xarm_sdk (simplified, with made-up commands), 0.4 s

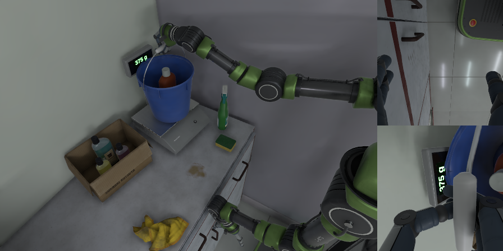R 970 -66 1488, 74 -3 -67, -67 2 -74, 0, tips 0 20 122, 12 13 145, -12 15 148. L 364 221 803, 0 0 -100, -100 0 0, 126, tips 0 75 145, 12 -74 147, -12 -74 147. Camera 208 623 2064, 45 -50 -74, -79 -62 -5
right.set_servo_cartesian([970.5, -66.0, 1488.3, -131.9, -0.3, -92.0])
right.set_gripper_position(0)
right.move_thumb(0.0, 20.3, 122.2)
right.move_index(11.5, 12.5, 144.7)
right.move_middle(-11.5, 15.1, 147.5)
left.set_servo_cartesian([364.4, 221.0, 803.3, 179.9, 0.0, -90.0])
left.set_gripper_position(850)
left.move_thumb(0.0, 75.2, 145.4)
left.move_index(11.5, -74.1, 146.5)
left.move_middle(-11.5, -74.1, 146.5)

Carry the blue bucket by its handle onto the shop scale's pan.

right.set_servo_cartesian([968.3, -65.3, 1488.6, -133.1, -0.4, -92.0])
right.move_thumb(0.0, 26.5, 113.9)
right.move_index(11.5, 4.4, 142.3)
right.move_middle(-11.5, 8.3, 146.0)
left.set_servo_cartesian([363.5, 221.2, 803.6, 180.0, 0.0, -90.0])
